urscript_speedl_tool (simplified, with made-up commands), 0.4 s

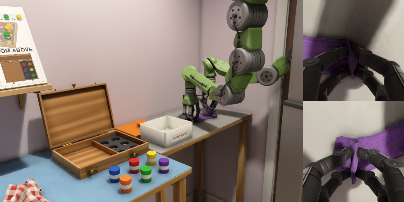R 323 417 1512, 0 100 0, -96 0 -29, 1, tips 19 -7 147, 18 10 147, -18 7 147, -18 -9 147. L 207 456 1431, 4 100 4, -69 6 -72, 1, tips 19 4 146, 18 -12 146, -18 -10 146, -18 6 147. Base. Camera 473, -1 24 97, 100 3 0

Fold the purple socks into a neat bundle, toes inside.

right: speedl(in_tool([-0.004, 0.020, 0.040, 0.00, -0.01, -0.09]), a=5)
right: rq_move(255)
right: set_thumb([0.000, 0.000, 0.000])
right: set_index([0.000, 0.000, 0.000])
right: set_middle([0.000, 0.000, 0.000])
right: set_ring([0.000, 0.000, 0.000])
left: speedl(in_tool([0.000, 0.000, 0.000, 0.00, 0.00, 0.00]), a=5)
left: rq_move(255)
left: set_thumb([0.000, 0.000, 0.000])
left: set_index([0.000, 0.000, 0.000])
left: set_middle([0.000, 0.000, 0.000])
left: set_ring([0.000, 0.000, 0.000])
set_base([0.000, 0.000, 0.000])
